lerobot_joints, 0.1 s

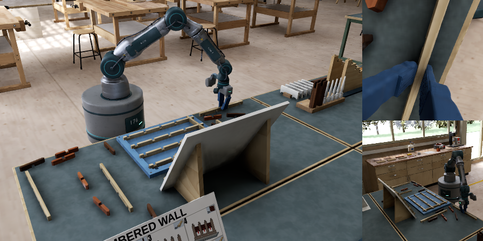R joints -39 50 91 2 39 -29, 496 388 2, -1 1 -100, -92 39 2, 11. Torso joints 170. Base. Camera 1267 -1145 825, -50 72 -47, 82 57 0
{"j1.pos": -39.3, "j2.pos": 49.6, "j3.pos": 91.0, "j4.pos": 1.8, "j5.pos": 39.4, "j6.pos": -29.3, "grip.pos": 12, "t1.pos": 169.6, "forward.pos": 0.0, "left.pos": 0.0, "turn_left.pos": 0.0}

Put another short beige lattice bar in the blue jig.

{"j1.pos": -39.3, "j2.pos": 47.6, "j3.pos": 91.3, "j4.pos": 1.7, "j5.pos": 41.0, "j6.pos": -29.3, "grip.pos": 0, "t1.pos": 169.7, "forward.pos": 0.0, "left.pos": -0.1, "turn_left.pos": 0.0}
